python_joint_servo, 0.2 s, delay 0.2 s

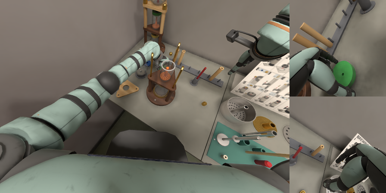R joints 143 88 -128 137 -135 103 -94, 411 -313 1041, -1 0 -100, 65 -76 -1, 30, tips 13 10 104, 13 68 105, 5 37 62. L joints 72 2 -36 39 72 -64 -10, 615 -89 801, 0 0 -100, -50 86 0, 47, tips 12 1 105, 13 -80 105, 5 -37 62. Torso joints 219. Base. Head 4 55. Camera 142 3 1321, 43 4 -90, 7 -100 -1
right.servo_j([2.504, 1.543, -2.231, 2.390, -2.355, 1.794, -1.632])
right.gripper.move(0.030)
right.move_thumb(0.013, 0.010, 0.104)
right.move_index(0.013, 0.068, 0.105)
right.move_middle(0.005, 0.037, 0.062)
left.servo_j([1.250, 0.034, -0.629, 0.682, 1.260, -1.114, -0.166])
left.gripper.move(0.047)
left.move_thumb(0.012, 0.001, 0.105)
left.move_index(0.013, -0.080, 0.105)
left.move_middle(0.005, -0.037, 0.062)
torso.move(0.219)
base.move(0.000, 0.000, 0.000)
head.move(0.066, 0.966)

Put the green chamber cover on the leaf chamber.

right.move_index(0.013, 0.068, 0.106)
right.move_middle(0.005, 0.037, 0.061)
left.servo_j([1.247, 0.034, -0.630, 0.680, 1.258, -1.109, -0.170])
left.gripper.move(0.041)
left.move_thumb(0.012, -0.003, 0.105)
left.move_index(0.013, -0.075, 0.105)
